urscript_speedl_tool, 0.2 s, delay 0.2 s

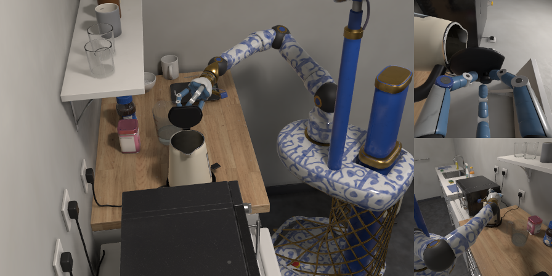R -112 1002 1480, -45 13 -88, -43 -90 9, 24, tips 0 -20 146, 20 11 147, -16 10 146. Camera 1290, -2 61 79, 100 4 0

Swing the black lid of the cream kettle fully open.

speedl(in_tool([-0.009, -0.003, -0.059, 0.41, 0.22, -0.52]), a=5)
rq_move(183)
set_thumb([0.000, -0.024, -0.001])
set_index([0.013, 0.005, -0.001])
set_middle([-0.016, 0.010, -0.004])
